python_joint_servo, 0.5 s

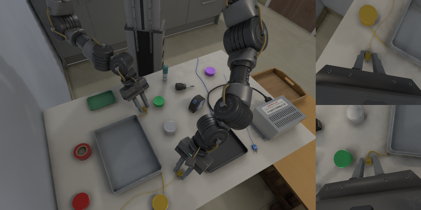R joints 17 5 -63 85 -21 -57 -147, 384 96 19, 29 41 -87, 82 -58 0, 25. L joints 38 27 -44 50 -44 -19 -145, 633 283 19, 39 -31 -87, -62 -79 0, 24. Torso joints 915. Base. Camera 834 236 681, -58 -10 -81, -17 98 0
right.servo_j([0.297, 0.083, -1.101, 1.490, -0.371, -0.993, -2.572])
right.gripper.move(0.025)
left.servo_j([0.666, 0.471, -0.766, 0.880, -0.769, -0.327, -2.525])
left.gripper.move(0.024)
torso.move(0.915)
base.move(0.000, 0.000, 0.000)

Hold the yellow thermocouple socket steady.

right.servo_j([0.300, 0.084, -1.110, 1.478, -0.363, -0.982, -2.572])
left.servo_j([0.670, 0.464, -0.774, 0.860, -0.760, -0.322, -2.533])
base.move(0.000, 0.000, 0.001)
